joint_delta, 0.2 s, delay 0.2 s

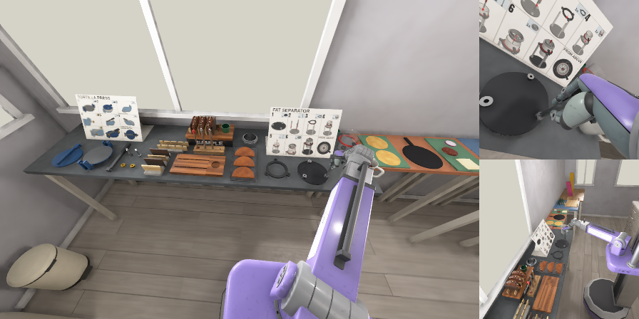R joints 30 91 63 13 -57 -23, 634 -275 109, -1 -1 -100, 98 -18 -1, 9, tips 15 36 122, 23 59 122, 6 60 124, -8 29 64, -17 31 57. Torso joints 662. Base. Head 5 48. Camera 35 176 780, 67 6 -74, 9 -100 0

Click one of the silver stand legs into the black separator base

R500573504494434517511t500494499i500508501m500508499r500500503l500500503 B500500500
